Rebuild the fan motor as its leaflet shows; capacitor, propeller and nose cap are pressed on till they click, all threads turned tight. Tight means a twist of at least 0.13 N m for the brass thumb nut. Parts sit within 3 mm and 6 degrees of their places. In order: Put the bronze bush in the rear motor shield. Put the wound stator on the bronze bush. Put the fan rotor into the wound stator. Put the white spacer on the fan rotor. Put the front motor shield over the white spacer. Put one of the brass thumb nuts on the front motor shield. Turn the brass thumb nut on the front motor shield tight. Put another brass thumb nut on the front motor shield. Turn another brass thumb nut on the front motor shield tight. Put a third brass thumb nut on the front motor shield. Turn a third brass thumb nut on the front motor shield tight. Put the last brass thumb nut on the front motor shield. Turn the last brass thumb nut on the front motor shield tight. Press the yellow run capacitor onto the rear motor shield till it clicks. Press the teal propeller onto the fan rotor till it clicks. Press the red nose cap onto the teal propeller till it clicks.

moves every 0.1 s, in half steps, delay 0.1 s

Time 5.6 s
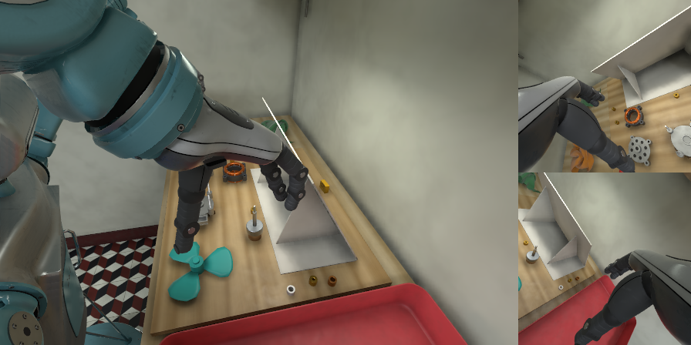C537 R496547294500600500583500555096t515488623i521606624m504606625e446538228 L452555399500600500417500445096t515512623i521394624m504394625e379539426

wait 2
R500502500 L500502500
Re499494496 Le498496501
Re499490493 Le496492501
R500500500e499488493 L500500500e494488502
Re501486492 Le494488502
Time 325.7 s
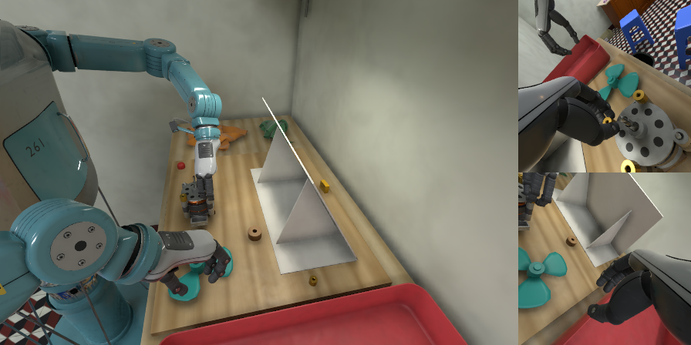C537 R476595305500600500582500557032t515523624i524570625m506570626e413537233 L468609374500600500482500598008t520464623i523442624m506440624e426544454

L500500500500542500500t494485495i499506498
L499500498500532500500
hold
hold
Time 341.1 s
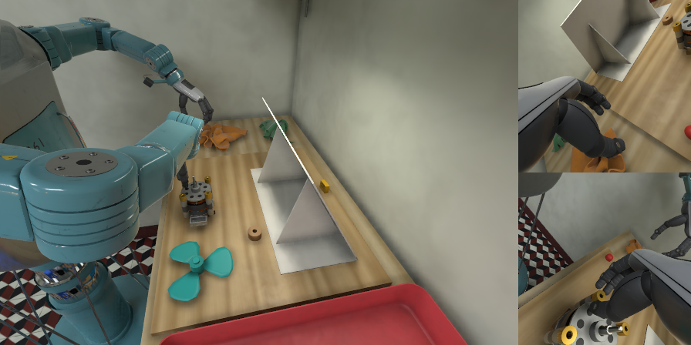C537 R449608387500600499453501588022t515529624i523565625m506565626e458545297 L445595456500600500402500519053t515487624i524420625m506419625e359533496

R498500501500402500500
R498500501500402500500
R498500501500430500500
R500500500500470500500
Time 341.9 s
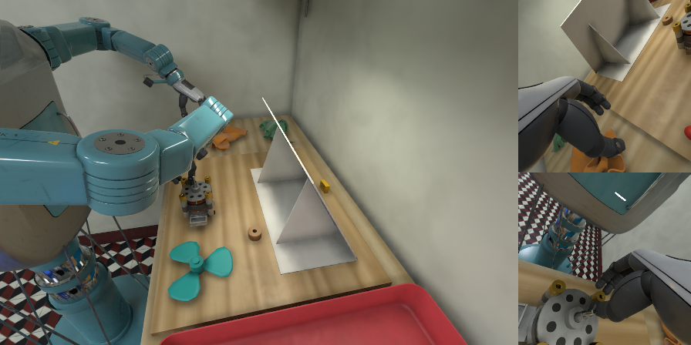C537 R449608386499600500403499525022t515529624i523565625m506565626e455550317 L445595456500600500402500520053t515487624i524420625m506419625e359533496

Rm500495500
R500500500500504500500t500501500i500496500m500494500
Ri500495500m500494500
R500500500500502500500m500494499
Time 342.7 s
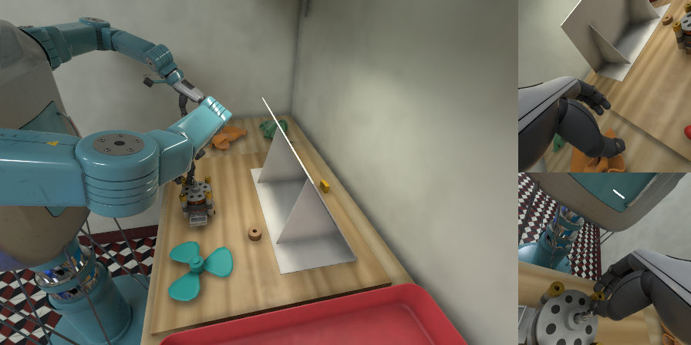C537 R448608387500600500404500529012t515530625i524557626m506556626e455550316 L445595456500600500402500519053t515487624i524420625m506419625e359533496

R502502499500548500500t501511497i499498498m500494498e509494452
R502502499499586498500t501512497i499497498
R502500499500600500500i499496498
R502500499500600500500t502511497i499494498m500493497e507468425
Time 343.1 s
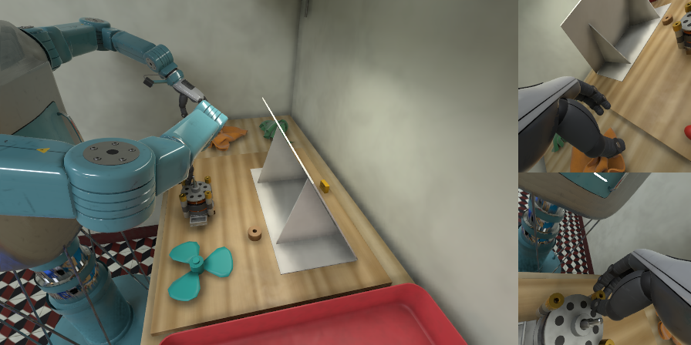C537 R449608387501600499419501558009t514532624i524557625m506556625e457549307 L445595456500600500402500519053t515487624i524420625m506419625e359534496

R499500498501590502500t502512497i498493498m500492497
R499500498501578502500e504450468
R499500498501570502500t502512496
R497502497500568500500m499492496
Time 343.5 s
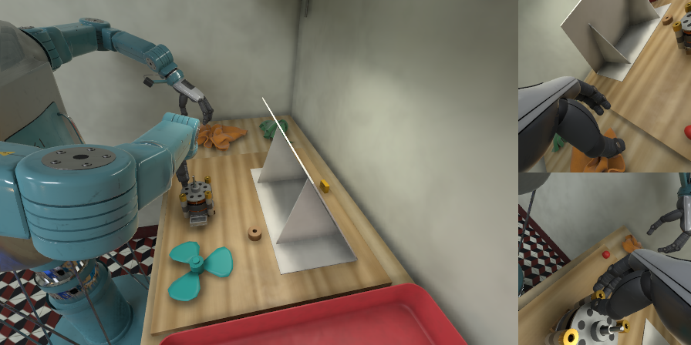C537 R449608387500600499472501596009t515533624i524557625m507556626e458541295 L445595456500600500402500519053t515487624i524420625m506419625e359534496

R497502497500570500500
R497502497500574500500
R499502498500582500500e496544511
R499502498500596500500
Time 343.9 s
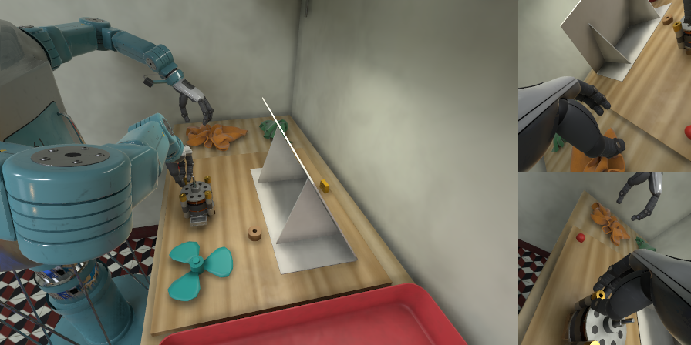C537 R449608387500600500523500597009t515533624i524557626m506556626e458542293 L445595456500600500402500519053t515487624i524420625m506419625e359534496

R499500498500608500500e493552562
R500500500500612500500
R498500501500614500500e482546595
R497500500499614498500
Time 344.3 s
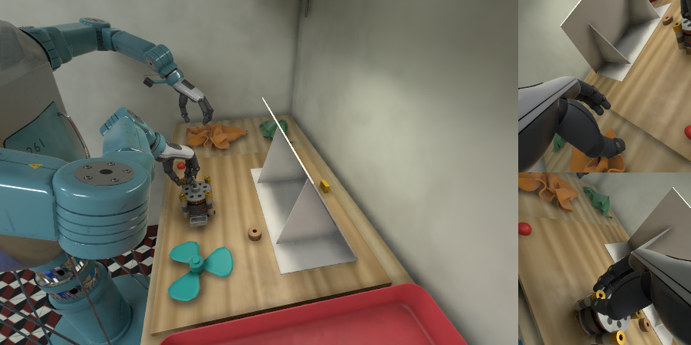C537 R449608386499600500583501555009t515533624i524557626m506556625e456553304 L445595456500600500402500519053t515487624i524420625m506419625e359534496

R497500500499592498500e477526583
R497500500499548498500
hold
Rt501510497i499494497m500494497
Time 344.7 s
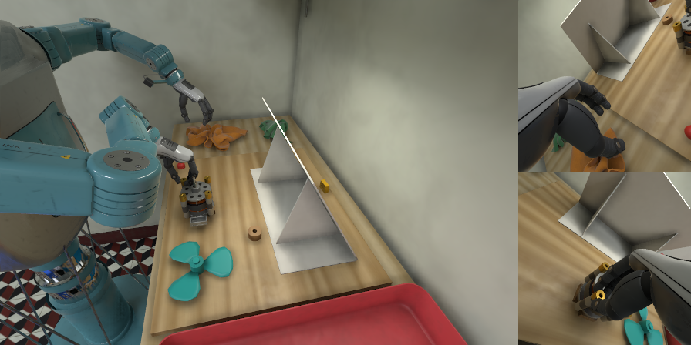C537 R449608386500600500600500496009t515533624i524557626m506556625e452559320 L445595456500600500402500519053t515487624i524420625m506419625e359534496

Rt501511497m500493497
Rt501506499i499496499m500496499
Rt500501500i500500501m500499500e504488502
R498500501500498500500t500499500i499501501m500501500
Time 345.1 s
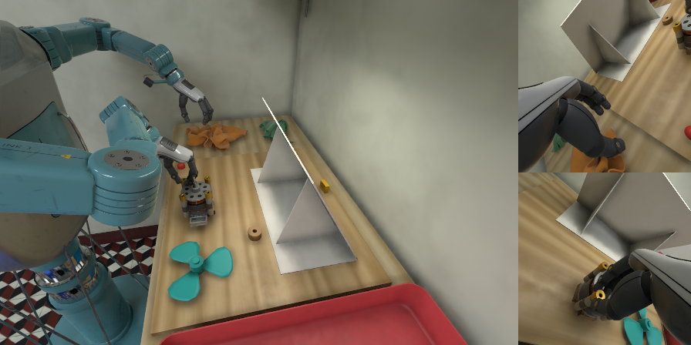C537 R449608386500600500600500495009t515532624i524557626m507556626e452558320 L445595456500600500402500519053t515487624i524420625m506419625e359534496

R498500501500496500500t500498500i500501500m500501500e506482500
R500500500500478500500i499502499m500502499e511478485
R500500500500442500500t500497499i500502499m500502499
R500500500498414501500t500497499i500507499m500508499
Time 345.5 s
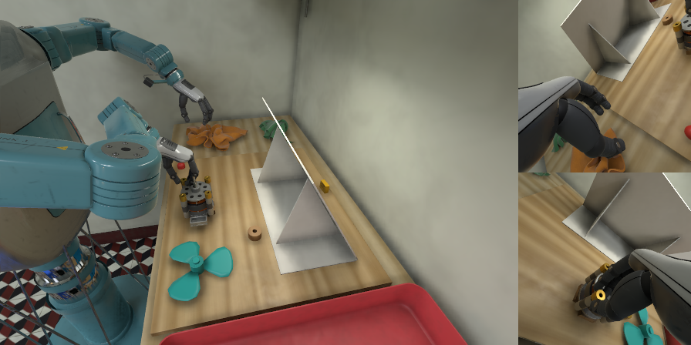C537 R449608386500600500600500508014t515531624i524559626m507558625e454554319 L445595456500600500402500519053t515487624i524420625m506419625e359534496

R500500500498404501500t500499500m500508500
R500500500501402502500i500504500
R500500500501402502500m500501500e508460421
R502498499501402502500
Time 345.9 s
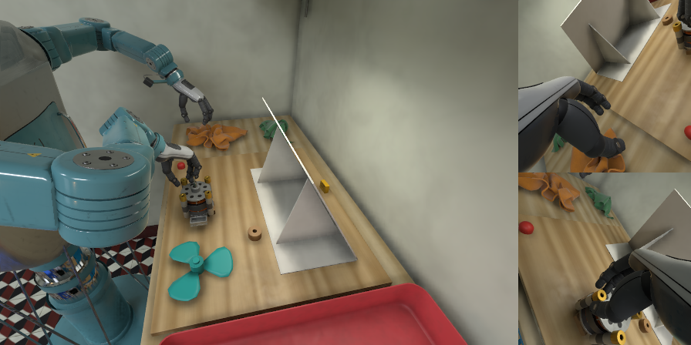C537 R448608386500600499570501571022t515529624i524565625m507566625e457548303 L445595456500600500402500519053t515487624i524420625m506419625e359534496

R502500499501402502500i500499500m500498500
R502500499501410502500e505432488
R503498500501426502500
R504498502501438502500
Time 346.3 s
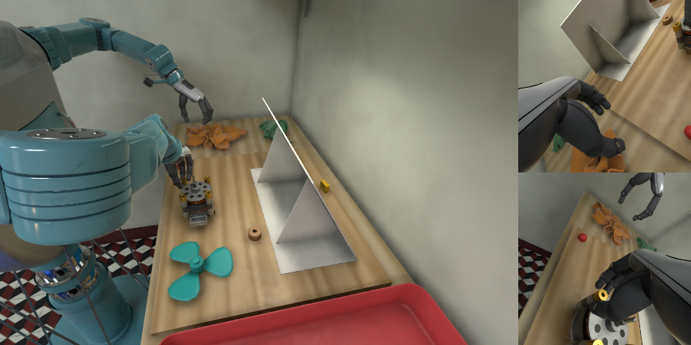C537 R448608386500600499509501600021t515529624i524564625m507565625e458536295 L445595456500600500402500519053t515487624i524420625m506419625e359534496

R504498502500442500500e501494513
R504500502500440500500e499550498
R500500500500434500500e496586498
R499500498500428500500
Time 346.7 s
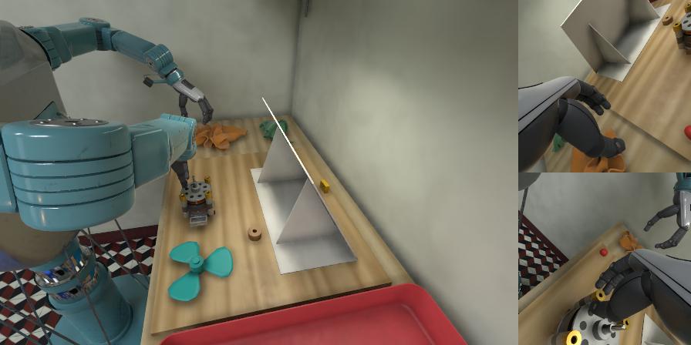C537 R449608386500600499466501594021t515529624i524564625m507564625e459535297 L445595456500600500402500519053t515487624i524420625m506419625e359534496

R499502498500418500500
R498500501500406500500
R498500501500402500500
R500500500500410500500
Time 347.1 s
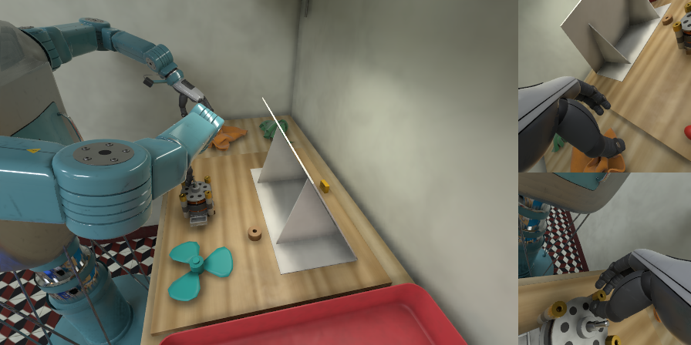C537 R449608386500600500417500555021t515529624i524564625m507564625e458547305 L445595456500600500402500519053t515487624i524420625m506419625e359534496

R500500500500446500500
R500500500499480498500
hold
hold
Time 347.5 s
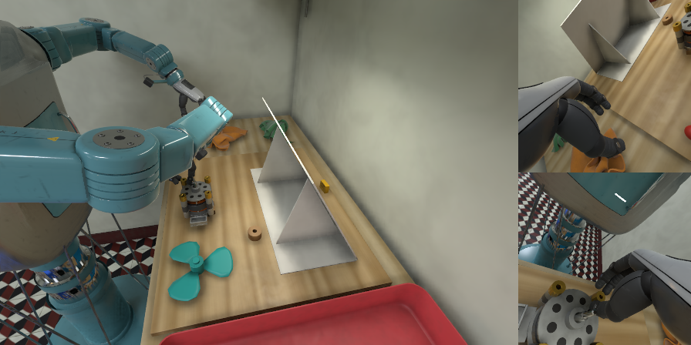C537 R448608386499600500403499525021t515529624i524564625m507564625e456549317 L445595456500600500402500519053t515487624i524420625m506419625e359534496

R501502502
hold
Rt500504500i500496500m500495500
R500500500500502500500
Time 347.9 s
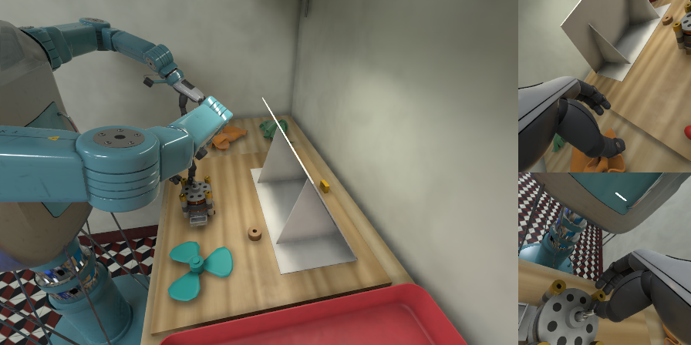C537 R449608386500600500403500525020t515529624i524564625m507564625e456548317 L445595456500600500402500519053t515487624i524420625m506419625e359534496

Rt500504500i500495500m500495500
R500500500500504500500t500499500i500495500m500495500
Ri500495500m500495500
R500500500500502500500i500495500m500499500
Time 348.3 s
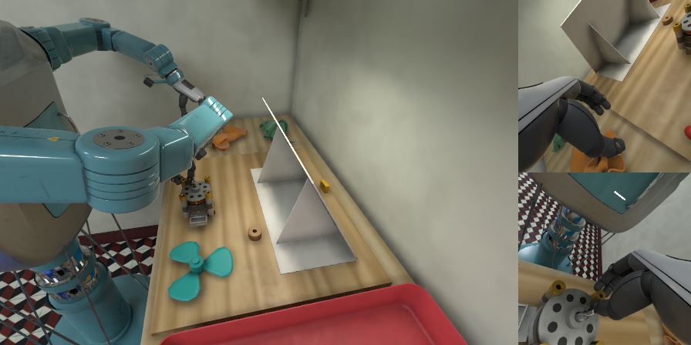C537 R449608386500600500404500527013t515531625i524559626m507559626e456548317 L445595456500600500402500519053t515487624i524420625m506419625e359534496

R502500499500502500500t501506499i499499500m500499499
R502500499500504500500t501512497i499498499m499497498
Ri499498498
R500500500500502500500i499496498m500495498
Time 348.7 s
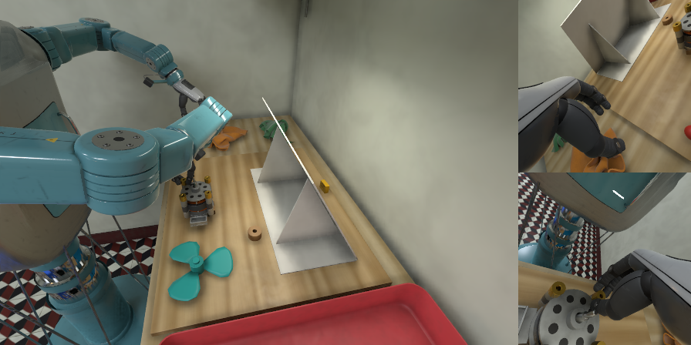C537 R449608386500600500404500529011t515533624i524558626m506559626e456548316 L445595456500600500402500519053t515487624i524420625m506419625e359534496

R500500500500530500500i499495498m500494498e506494471
R500502500499574498500
R502500499500602500500e509484410
R503500500502608499500t501510497m500494497e507460417
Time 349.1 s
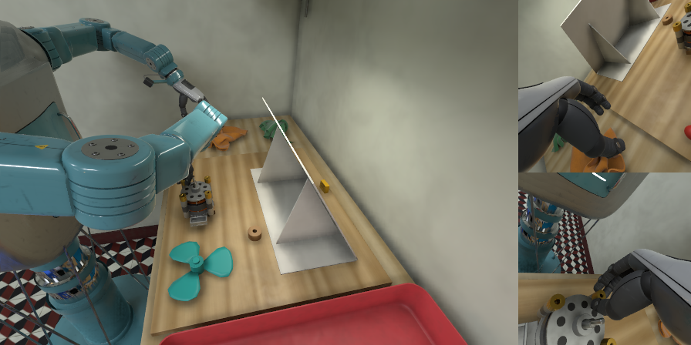C537 R449608386501600499420501560010t515533624i524558625m506558626e457548309 L445595456500600500402500519053t515487624i524420625m506419625e359534496

R501500502502594499500t501512497i499494498m500493497e508428448
R500500500501574502500t501512497i499493498e505414482
R502500499501558502500
R502500499500552500500
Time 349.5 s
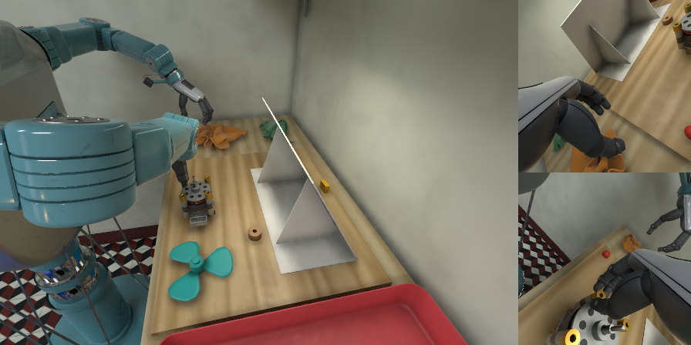C537 R449608386500600499472501596009t516534624i524557625m507558625e459535298 L445595456500600500402500519053t515487624i524420625m506419625e359534496

R500502497500552500500m499493497
R499502498501556502500
R499502498501562502500
R500500500500566500500
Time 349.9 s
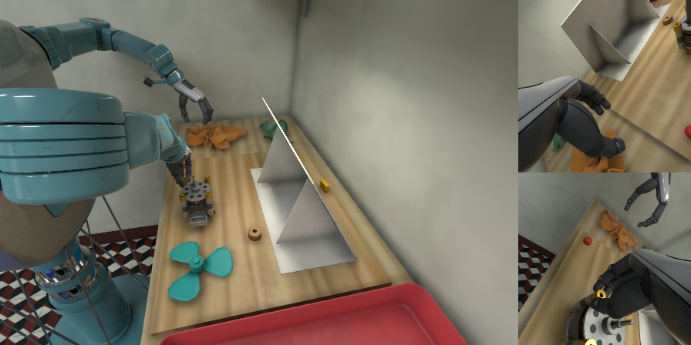C537 R449608386500600500511500599009t515534624i524557625m506558626e459529298 L445595456500600500402500519053t515487624i524420625m506419625e359534496

R502502499500580500500e499554511
R502502499500598500500
R502500499500610500500
R502500499500614500500e490552583
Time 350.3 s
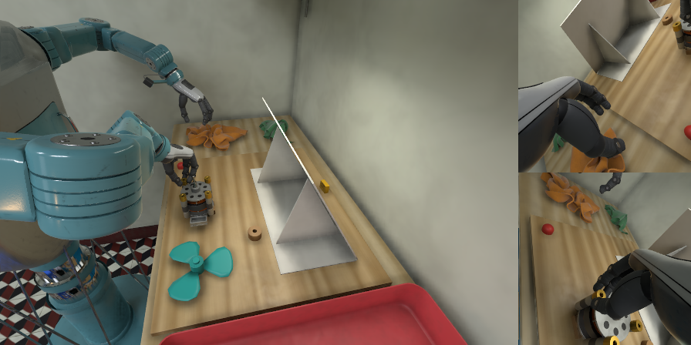C537 R449608386499600500567500574009t516534624i524557625m506558625e458540299 L445595456500600500402500519053t515487624i524420625m506419625e359534496

R502500499499614498500
R502500499497612500500e475544596
R500500497497578500500
R500500497499534498500
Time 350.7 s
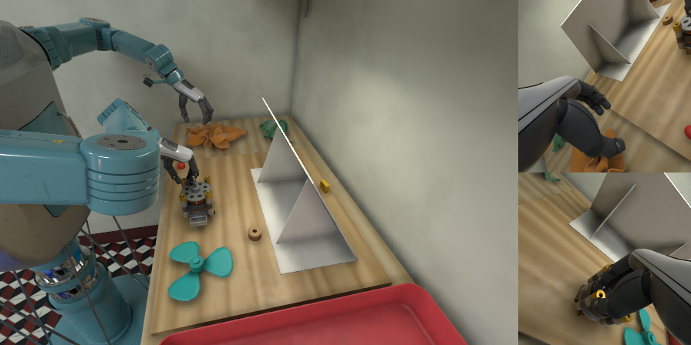C537 R449608386499600500600501499009t516533624i524557625m506557625e454552320 L445595456500600500402500519053t515487624i524420625m506419625e359534496

Rt499513496
hold
Rt499511496i498495498m500495497
Rt500505499i499498499m500497499
R502500499t501500500i500501500m500501500
R502500499500496500500t500499500
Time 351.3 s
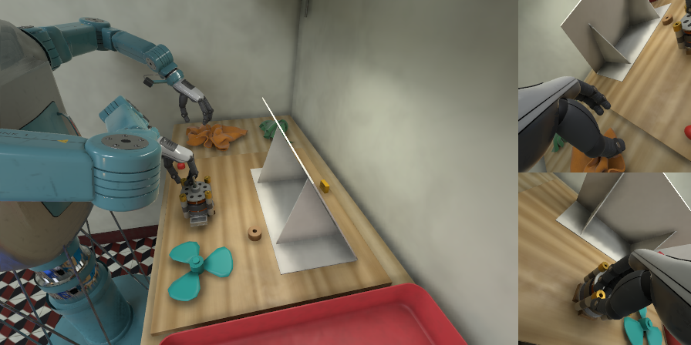C537 R449608386500600500600500495010t516533625i524557625m506557625e454553321 L445595456500600500402500519053t515487624i524420625m506419625e359534496

R500500500500494500500t500499500i500502500m500502500
R500502500500468500500t500498500i500502500m500502500
R500502500498430501500t500497500i500504500m500504500e521468445
R502500499500408500500t499496500i500505500m500506500
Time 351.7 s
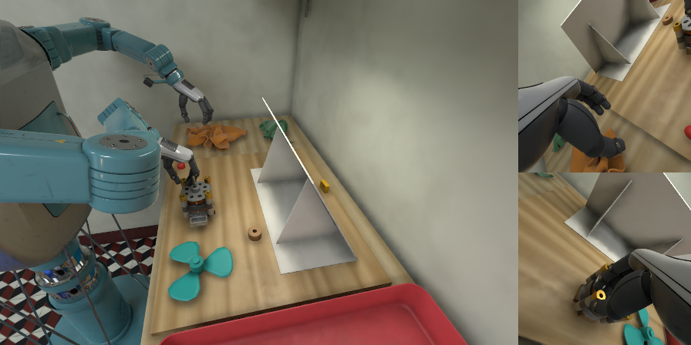C537 R449608386500600500599500512015t516530625i524560625m506560625e454552319 L445595456500600500402500519053t515487624i524420625m506419625e359534496

R500498500500402500500t499498500e517458416
R497498500501400502500t499500500m500503500
R497500500501400502500e506452428
R500500500501400502500
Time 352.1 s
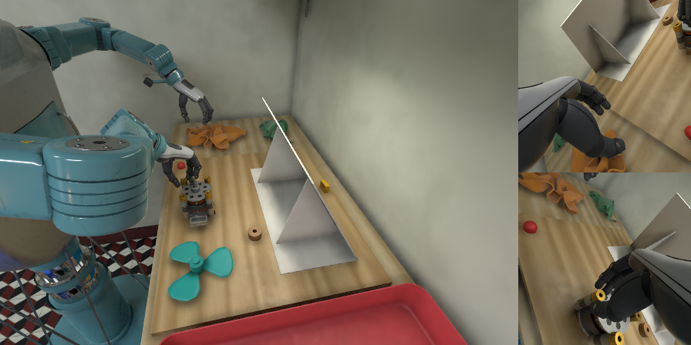C537 R449608386500600499559500580022t515528625i524564625m506565625e458540300 L445595456500600500402500519053t515487624i524420625m506419625e359534496

R500500500500400503500
R498498501501418502500e500430503
R500496503503440500500e498426525
R501498502501454502500
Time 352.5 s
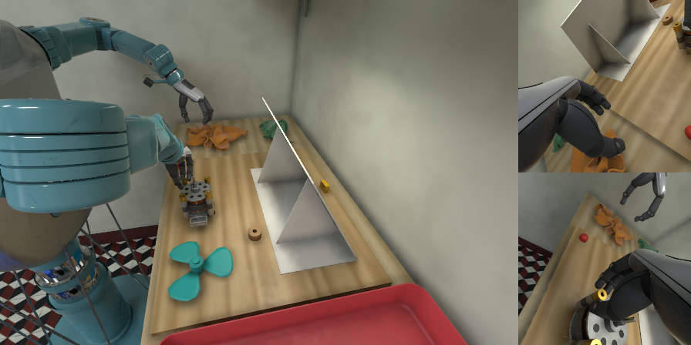C537 R448608386500600499508501600021t515528625i524564625m506565625e459530297 L445595456500600500402500519053t515487624i524420625m506419625e359534496

R504498502501458502500e497470518
R504498502500456500500e503534492
R500500500500446500500e505590472
R499502498500436500500e500608482
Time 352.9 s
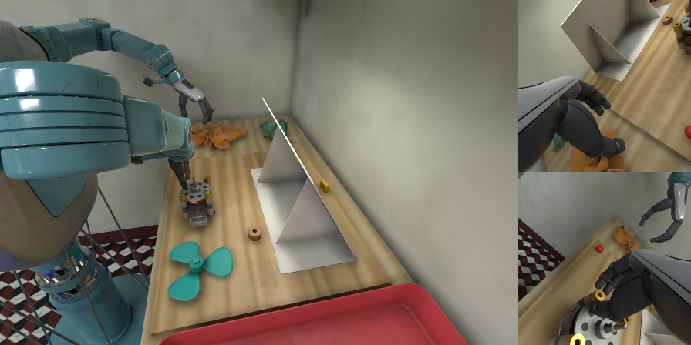C537 R449608386500600499475501597021t515528625i524564625m506565625e458525301 L445595456500600500402500519053t515487624i524420625m506419625e359534496

R500500500500428500500
R499502498500416500500
R500500500500406500500
R500500500500402500500
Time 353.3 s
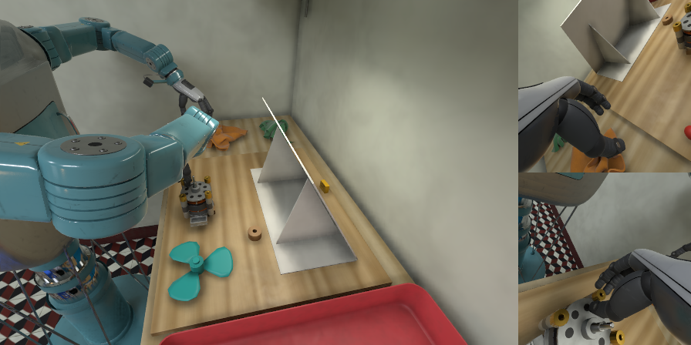C537 R449608386500600500427500568021t515528625i524564625m506565625e458543302 L445595456500600500402500519053t515487624i524420625m506419625e359534496

R498500501500414500500
R498500501500450500500
R500500500499482498500
hold
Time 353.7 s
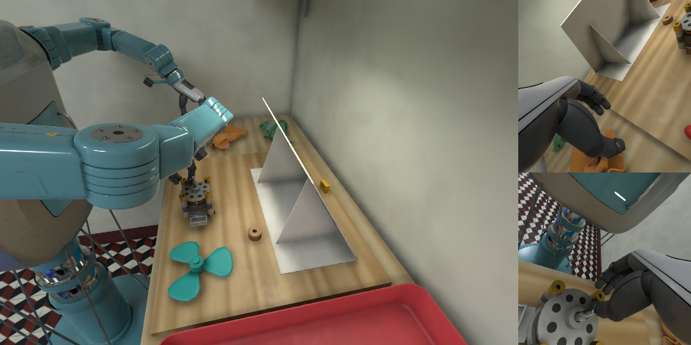C537 R449608386499600501403499525021t515529625i524564625m506565625e456547317 L445595456500600500402500519053t515487624i524420625m506419625e359534496

hold
R500502500499502498500t500506500i500496500m500496500
Rt500507500i500495500m500495500
R500500500500504500500m500495500
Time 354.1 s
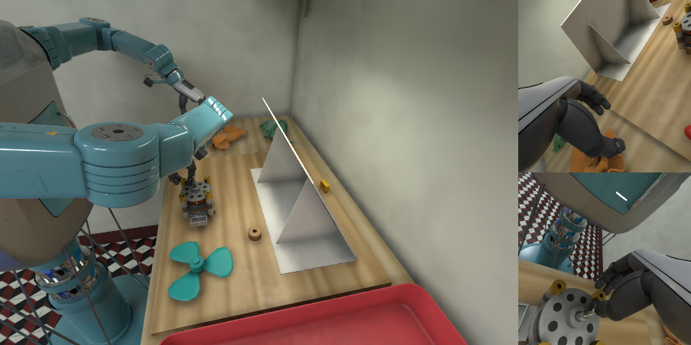C537 R449608386500600500403500525017t515531625i524563625m506563625e456547317 L445595456500600500402500519053t515487624i524420625m506419625e359534496

Rt500501500i499495500m500495500
R500500500500502500500t500500499i499495500m500494500
R500500500500502500500t500503499i500498500m500499500
R501500502500504500500t501510497i500498499m500498498
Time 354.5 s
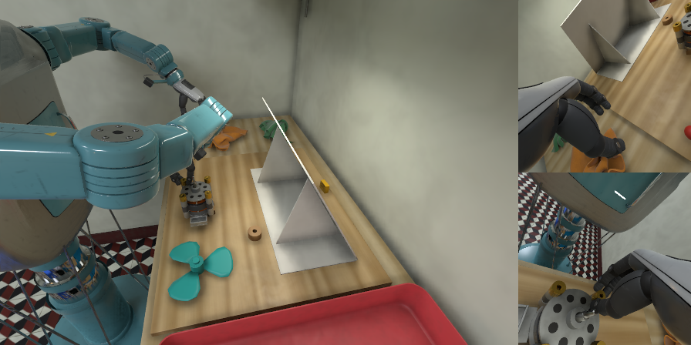C537 R449608386500600500404500527012t515531625i524558626m506559626e456547317 L445595456500600500402500519053t515487624i524420625m506419625e359534496

Rt501515496i499497498m500497497
R500500500500502500500t502517495i498494498m499494497
R500500500500510500500e504492489
R500500500500548500500e509490452
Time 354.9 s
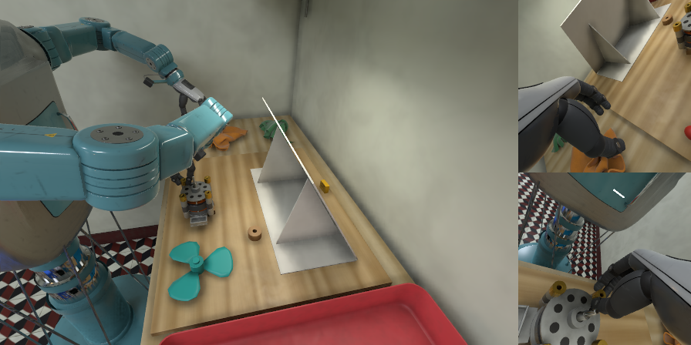C537 R449608386500600500405500530010t515534625i524559626m506559625e456547316 L445595456500600500402500519053t515487624i524420625m506419625e359534496

R500500500502586499500t501512497i499494498
R500500500502602499500t500510497i499495498m500496498e509478416
R501500502500600500500t500512497i499494498m500495498e506452434
R501500502500584500500t501513496m500494498
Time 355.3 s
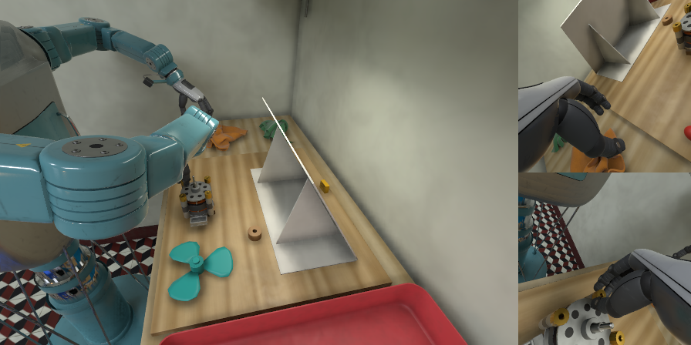C537 R449608386501600499439501579010t515534625i524559626m506559625e458543303 L445595456500600500402500520053t515487624i524420625m506419625e359534496

R501500502501566502500t501514495i499493497m500493497e503444482
R501500502501556502500
R503500500500552500500e499442511
R500500500500552500500m500494497
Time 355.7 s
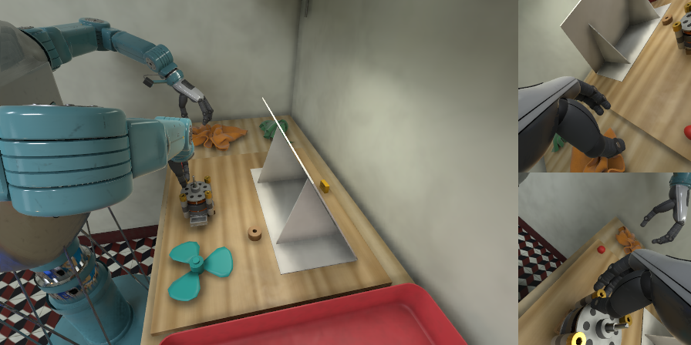C537 R449608386500600499483501598010t515534624i524559625m506559625e459531298 L445595456500600500402500519053t515487624i524420625m506419625e359534496

R500500500501558502500
R500500500501564502500
R503500500500568500500
R503500500499582498500e499554514
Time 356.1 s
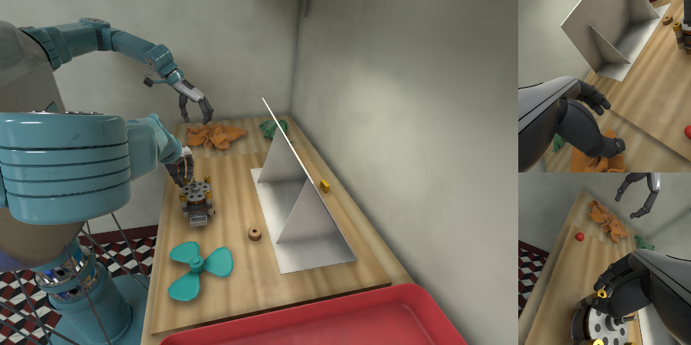C537 R449608386499600500526501597010t515535624i525559625m506560625e459532296 L445595456500600500402500519053t515487624i524420625m506419625e359534496

R503500500500600500500
R503500500502610499500e494550566
R503500500500612497500
R503500500499612498500e482544595
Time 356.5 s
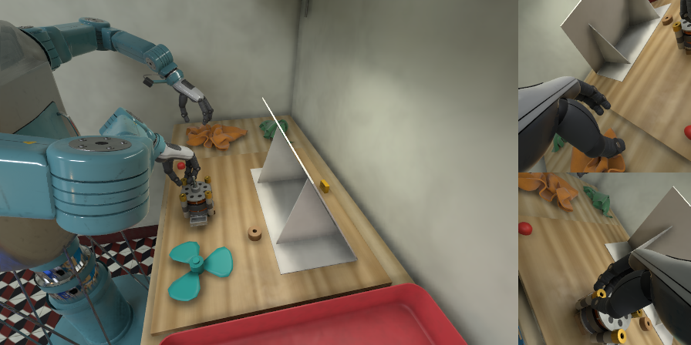C537 R449608386499600500584501555010t515535624i525559625m506559625e458544304 L445595456500600500402500519053t515487624i524420625m506419625e359534496

R503500497499608498500
R503500497499570498500
R502500496499528498500
hold
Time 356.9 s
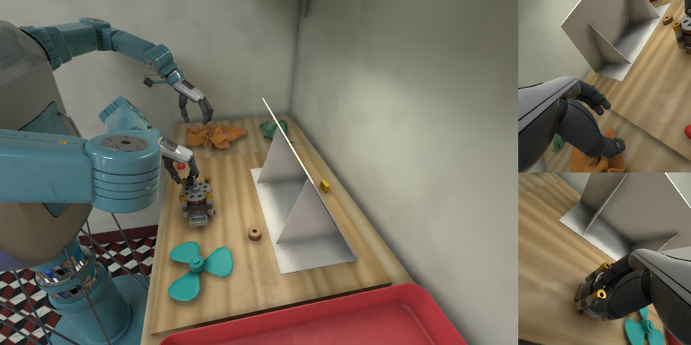C537 R449608387500600501600500496010t515534624i524558625m506559625e454553321 L445595456500600500402500519053t515487624i524420625m506419625e359534496

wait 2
Rt500509498i499496499m500496499
R503500497498496501500t500501500i500499500m500499500
Rt500499500i500501500m500501500
R503500497499490498500t500499500i500502500m500502500
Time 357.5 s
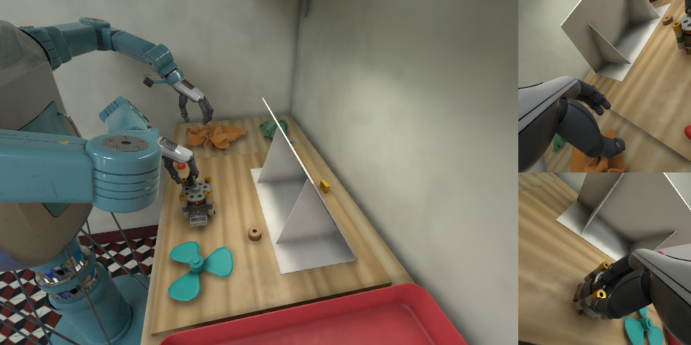C537 R449608386500600500600500495011t515533625i525559625m506559625e454553321 L445595456500600500402500519053t515487624i524420625m506419625e359534496

R502500499499456498500t500499500i500502500m500503500e515472468
R502500499500420500500t500499499i500503500m500503500
R500500497501404502500t500498499i500503500m500503500
R499500498501400502500t500498499e514460416
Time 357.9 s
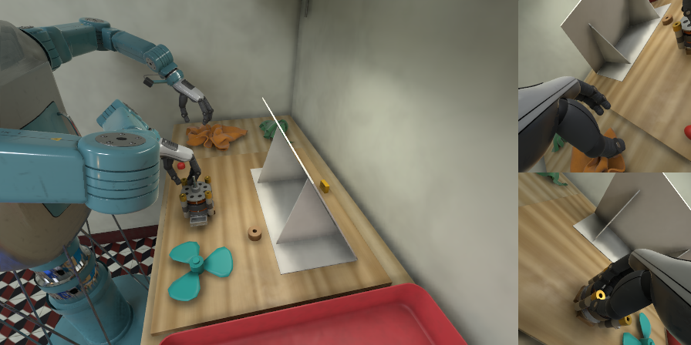C537 R449608386500600500597500525016t515531625i525561625m506562625e456549315 L445595456500600500402500519053t515487624i524420625m506419625e359534496

R498500501500400500500
R498500501500400500500t500499500e506450434
R499502498500398503500i499501500
R499500498500402503500
